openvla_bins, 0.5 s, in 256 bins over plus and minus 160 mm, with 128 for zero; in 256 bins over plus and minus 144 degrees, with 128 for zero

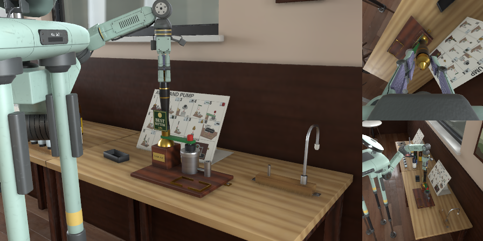R -64 -168 1399, 2 97 23, -7 -22 97, 39. Base. Camera 522, -2 -97 -23

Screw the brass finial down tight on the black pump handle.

128 128 128 127 77 116 83 128 128 128
